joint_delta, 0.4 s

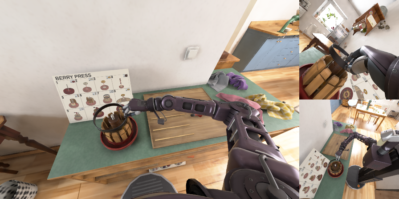R joints 61 49 -77 120 106 -19 -41, 411 37 986, 13 62 -78, 11 77 63, 0, tips 12 35 103, 21 45 105, 3 48 104, -9 36 47, -18 35 42. Torso joints 663. Base. Camera 129 -17 1383, 67 -13 -74, -19 -98 0

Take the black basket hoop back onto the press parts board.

R516545540529539468507500t507526485i494485492m501484490r500499500l501499501 B500500500
